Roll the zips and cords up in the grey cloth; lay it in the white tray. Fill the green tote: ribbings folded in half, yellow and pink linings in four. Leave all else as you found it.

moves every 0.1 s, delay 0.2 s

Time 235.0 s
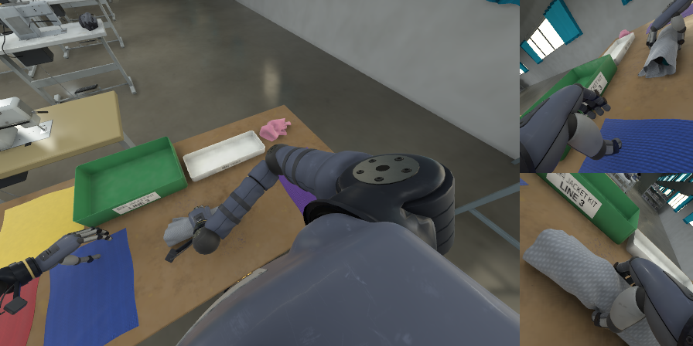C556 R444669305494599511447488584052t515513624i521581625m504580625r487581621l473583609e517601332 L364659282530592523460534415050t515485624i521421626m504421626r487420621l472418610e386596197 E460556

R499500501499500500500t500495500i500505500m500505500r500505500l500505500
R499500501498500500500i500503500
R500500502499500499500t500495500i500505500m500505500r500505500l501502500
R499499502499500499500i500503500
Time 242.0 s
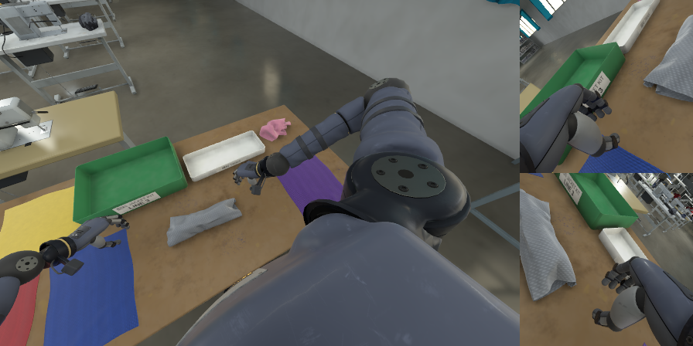C556 R485652339495600499414496551041t515519624i521574626m504577625r488575622l473577609e574562347 L384652293509599508487509401036t515478624i521427625m504426625r487427621l472425610e381586189 E460556

R484501493497510493500i500498500m500497500e465501511 L527501518491487503500t500500501i500501501m500502501
R483502493497510493500t500504499i500497499r500497500l500497500 L527501519490487503500t500497500i500501500m500501500r500502500l500502500
R483503493496510493500t501510498i500494499m500496499 L529502520490487502500t500499500i500501500m500503500
R483503492495509493500t500501500i500499500m500498500r500497500l500497500 L530503520490488502500t500496499i500503499r500502500l500503500
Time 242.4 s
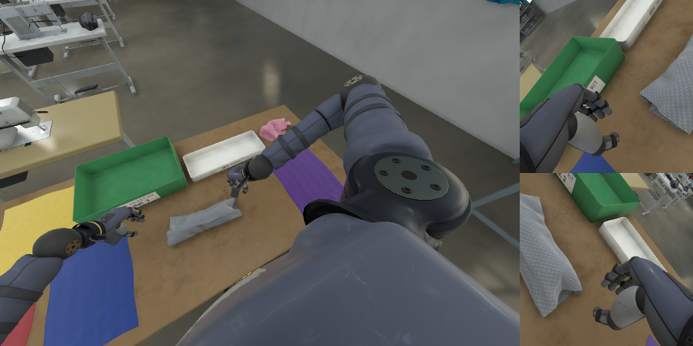C556 R478653335507600493424510564033t515523624i521570625m504573625r488571622l473573609e560563352 L397653301503600493508493401031t515475624i521430625m504429625r487430621l472427610e383591200 E460556

R484505493495509493500t500503500i500498500m500499500 L531505521490488501500t500499500i500502500m500503500
R485508493495509494500t499498501m500498500 L530507522490488500500t500497500m500501500
R487516495495508495500t500503500i500498500m500499500 L527514520492490499500t500492498i500503499m500502499
R490522497496506496500t501510498i500495499m500497499 L521521516494493498500t500501500i500500501m500501500
